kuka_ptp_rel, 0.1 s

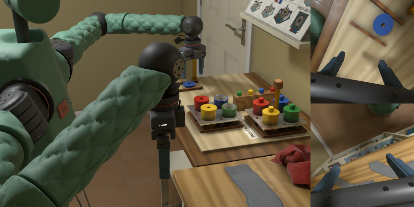R joints 114 86 -85 136 -67 109 -127, 447 -423 1125, 0 0 -100, 0 100 0, 110. L joints 79 84 -74 120 92 -94 -23, 597 512 954, 0 -1 -100, 86 51 0, 80. Torso joints 580. Base. Camera 436 -1180 1603, 0 91 -42, 100 -1 -4

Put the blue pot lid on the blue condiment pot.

L: PTP_REL {A1 -0.75, A2 1.33, A3 0.05, A4 -1.35, A5 -0.06, A6 0.69, A7 -4.63}
